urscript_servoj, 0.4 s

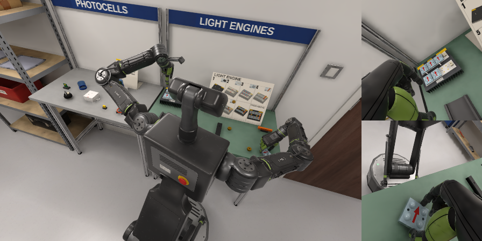R joints 78 39 -88 48 115 -103 -128, 495 -320 15, 0 -1 -100, -75 67 0, 29, tips 15 17 124, 15 79 125, 6 44 72, -10 40 64, -21 39 58. L joints 144 73 -104 122 90 -99 62, 380 333 333, -1 0 -100, -95 -32 1, 36, tips 15 -12 124, 15 -82 125, 6 -43 74, -10 -40 66, -22 -39 59. Torso joints 417. Base. Camera -341 -174 870, 62 35 -70, 54 -84 5
servoj([1.3646, 0.6844, -1.5352, 0.8437, 2.0108, -1.8025, -2.2354]) # right
rq_move(179) # right
set_thumb([0.015, 0.017, 0.124]) # right
set_index([0.015, 0.079, 0.125]) # right
set_middle([0.006, 0.044, 0.072]) # right
set_ring([-0.010, 0.040, 0.064]) # right
set_little([-0.021, 0.039, 0.058]) # right
servoj([2.5179, 1.2804, -1.8088, 2.1285, 1.5637, -1.7299, 1.0899]) # left
rq_move(160) # left
set_thumb([0.015, -0.012, 0.124]) # left
set_index([0.015, -0.082, 0.125]) # left
set_middle([0.006, -0.043, 0.074]) # left
set_ring([-0.010, -0.040, 0.066]) # left
set_little([-0.022, -0.039, 0.059]) # left
set_torso([0.417])
set_base([0.000, 0.000, 0.0000])

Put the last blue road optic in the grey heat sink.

servoj([1.4064, 0.6997, -1.5831, 0.8708, 2.0486, -1.7988, -2.2218]) # right
rq_move(220) # right
set_thumb([0.016, 0.028, 0.123]) # right
set_index([0.016, 0.067, 0.124]) # right
set_middle([0.006, 0.044, 0.069]) # right
set_ring([-0.010, 0.040, 0.060]) # right
set_little([-0.020, 0.039, 0.054]) # right
servoj([2.5200, 1.2795, -1.8073, 2.1266, 1.5659, -1.7322, 1.0888]) # left
rq_move(159) # left
set_index([0.015, -0.081, 0.125]) # left
set_middle([0.006, -0.044, 0.074]) # left
set_little([-0.021, -0.039, 0.060]) # left
set_torso([0.416])
set_base([0.000, 0.000, -0.0001])
